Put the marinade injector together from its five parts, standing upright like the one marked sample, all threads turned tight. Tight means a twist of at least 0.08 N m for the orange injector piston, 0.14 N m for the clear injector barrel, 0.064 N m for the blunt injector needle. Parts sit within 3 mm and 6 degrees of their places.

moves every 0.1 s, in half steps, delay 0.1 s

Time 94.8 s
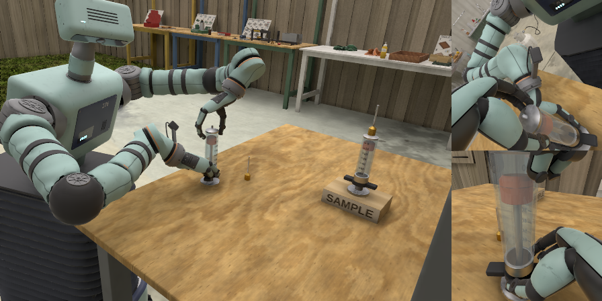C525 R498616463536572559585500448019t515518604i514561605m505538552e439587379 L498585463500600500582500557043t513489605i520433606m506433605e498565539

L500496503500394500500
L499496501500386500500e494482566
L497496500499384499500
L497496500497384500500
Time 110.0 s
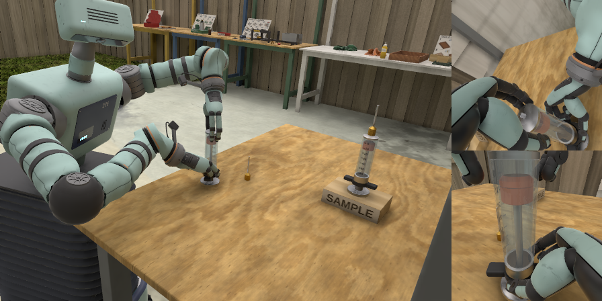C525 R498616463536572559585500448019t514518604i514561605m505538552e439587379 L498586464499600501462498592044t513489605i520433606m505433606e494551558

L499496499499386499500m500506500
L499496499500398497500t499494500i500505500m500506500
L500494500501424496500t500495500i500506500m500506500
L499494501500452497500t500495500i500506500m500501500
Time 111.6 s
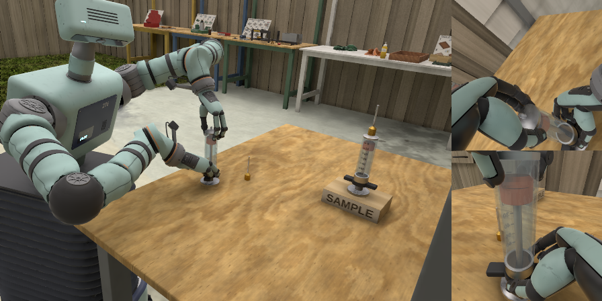C525 R498616463536572559585500448019t514518604i514561605m505538552e439587379 L498586464500600501440499580028t513481604i520440605m504441605e493546556

L499498501499612501500
L500496500499612501500
L500496500499606501500
L497496500499592501500t498480494i499512497m501510497
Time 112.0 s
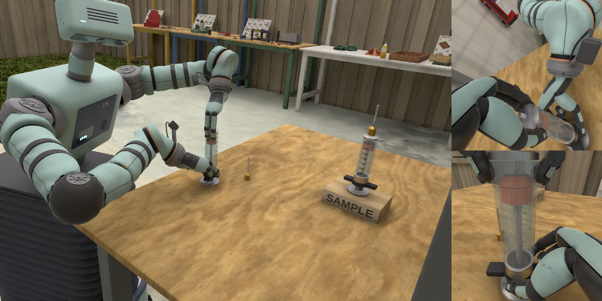C525 R498616463536572559585500448019t514518604i514561605m505538552e439587379 L498586464501600501521499598028t515481604i520440605m504441605e497561556

L494496500500574500500
L496496501500558500500t494480494
L497496500500546500500
Ri504470488 L499496501500534500500t492480494
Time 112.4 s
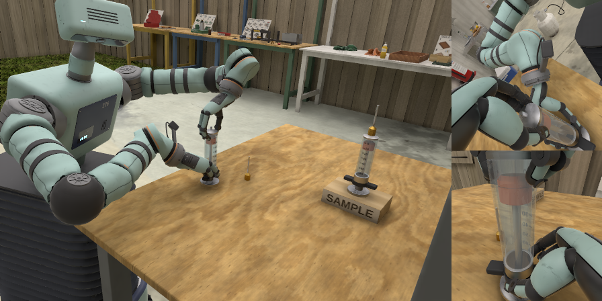C525 R498616463537572559585500448020t516517604i514560605m505538552e439587379 L498586464500600500571500570028t518481604i519440605m504442605e498565545

L497496503501524499500
Lt490480494
L496496501500502500500t495488498i500507499m501505499
L497496503500494500500t499498500i500501500m500501500
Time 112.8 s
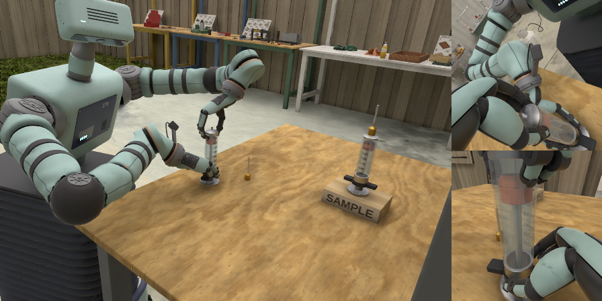C525 R498616463537572559585499447020t517516605i512559604m505538552e439587379 L498586464500600500582500557027t518481604i519440605m504442605e498565540

Rt497534487 L497498503500488500500t500501500i500499500m500499500
L499498501500484500500t500501500i500498500m500498500
L499498501500484500500t499502500i500497500m500498500
L499498501500490500500t499502500i500497500m500498500
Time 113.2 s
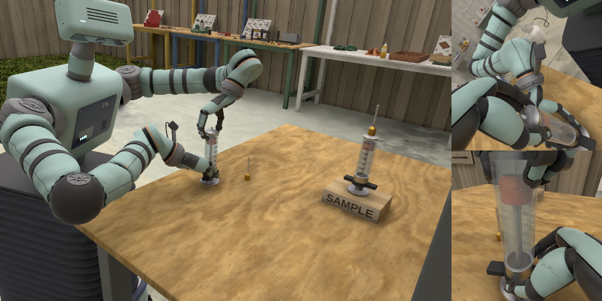C525 R498616463537572559585499448019t515517604i512560605m505538552e439587379 L498586464500600500577500564031t519483605i519439605m504440606e498565542

Lt498507500i500493500m500492500
Lt496506500m501492500
Lt496505500
Lt496502500
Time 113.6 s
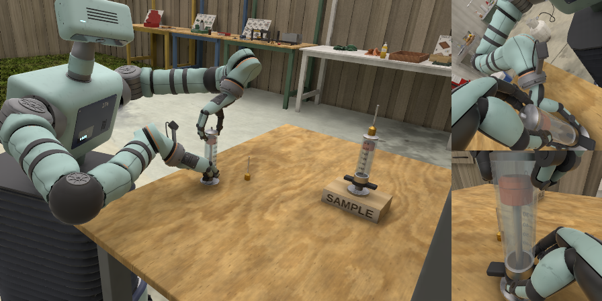C525 R498616463536572559585500448019t514517604i512560605m505538552e439587379 L498586464500600500574500567042t517488605i519433605m504433606e498565543

Rt499525492i504478493 L499496501500498500500i501500500m501500500
R499498501t499507499i501493499 L499488501500490500500
R499494501t500499500i500501500 L499476501500480500500t499500500
Rt500499500i499501500 L499460501500464500500
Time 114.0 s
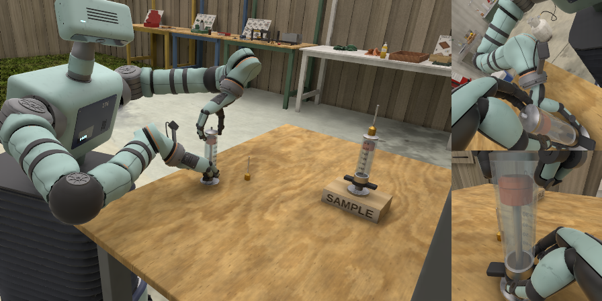C525 R498616463536572559585500448020t514517604i512560605m505538552e439587379 L498586464500600500573500568046t514490605i520432605m505431606e498565544

R499494501t501499500i500502500 L503448503500448500500t499497500i500503500m500503500
R497488500501500499500t501499500i500502500 L520444509500438500500t500492499i499504500m500505499
R497480500503500497500t500493499i500506500m500499502 L539452512500436500500t500498500i500502500m500502500
R497466500507500496500t499492499i500508500m500499505 L560496517500434500500t500491499i499505500m500505499
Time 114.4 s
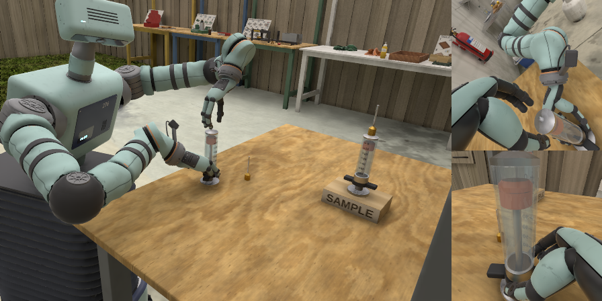C525 R498614463536571560585500448024t514514605i512563605m505538552e439586379 L500576465500600500542500591041t513487605i520434605m506434606e497558550

R497454500510500493500t499495500i501505500m500499507 L575544520500434500500t500502500i500499500m500499500
R497450500511500492500t499499500m500499506 L573570518499434499500i500499500
R497452500513500493500t500502500m500500505 L565578518499436499500
R496464501509500495500e493508496 L555580517500438497500
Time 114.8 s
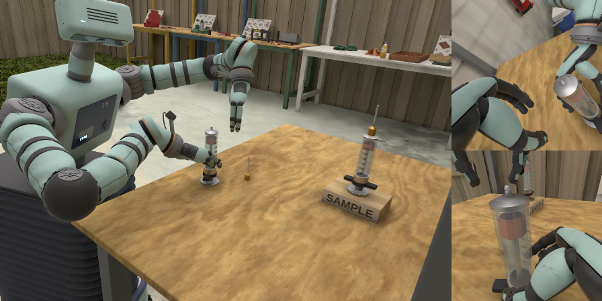C525 R498606463539566564585500448033t513507604i513569605m505536559e438584377 L515582468499600500493500600037t513485604i520435605m506435605e496558559

R496478501504500496500t500504500i500496500m500501502e497516500 L542576512500444497500
R497488500t500506500i500495500e497512500 L524556508499460499500
Ri500495500 L510536504500476500500
Rt500505500i500495500 L503516503501488499500
